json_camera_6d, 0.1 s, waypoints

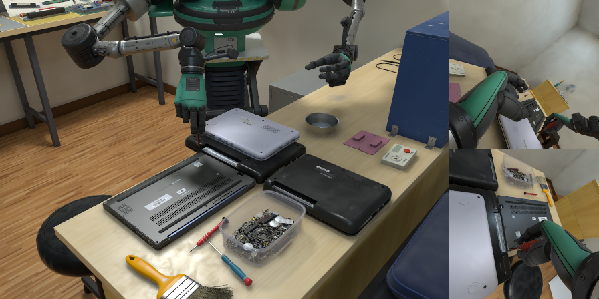R -70 -58 1053, -5 78 62, 4 62 -78, 9, tips 16 33 124, 24 58 125, 5 56 125, -10 43 56, -22 42 51. L 248 -215 1084, -89 27 -38, -46 -42 78, 42, tips 15 -18 124, 23 -75 126, 6 -75 125, -10 -40 66, -21 -39 60. Base. Camera 584, -2 -86 -51
{"right": {"position": [-0.070, -0.058, 1.053], "rotation": [0.998, 0.015, 0.057, 0.035, 0.625, -0.780], "gripper": 0.009, "thumb": [0.016, 0.033, 0.124], "index": [0.024, 0.058, 0.125], "middle": [0.005, 0.056, 0.125], "ring": [-0.010, 0.043, 0.056], "little": [-0.022, 0.042, 0.051]}, "left": {"position": [0.248, -0.215, 1.084], "rotation": [-0.055, -0.867, -0.496, -0.460, -0.419, 0.783], "gripper": 0.042, "thumb": [0.015, -0.018, 0.124], "index": [0.023, -0.075, 0.126], "middle": [0.006, -0.075, 0.125], "ring": [-0.010, -0.040, 0.066], "little": [-0.021, -0.039, 0.060]}, "base": [0.000, 0.000, 0.000]}

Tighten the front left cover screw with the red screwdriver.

{"right": {"position": [-0.071, -0.058, 1.052], "rotation": [0.951, -0.121, 0.286, 0.300, 0.596, -0.745], "gripper": 0.001, "thumb": [0.016, 0.049, 0.119], "index": [0.022, 0.050, 0.122], "middle": [0.005, 0.051, 0.122], "ring": [-0.010, 0.044, 0.056], "little": [-0.021, 0.042, 0.050]}, "left": {"position": [0.247, -0.215, 1.085], "rotation": [-0.056, -0.867, -0.496, -0.460, -0.418, 0.783], "gripper": 0.042, "thumb": [0.015, -0.018, 0.125], "index": [0.023, -0.075, 0.126], "middle": [0.006, -0.075, 0.125], "ring": [-0.010, -0.041, 0.066], "little": [-0.021, -0.039, 0.060]}, "base": [0.000, 0.000, 0.001]}
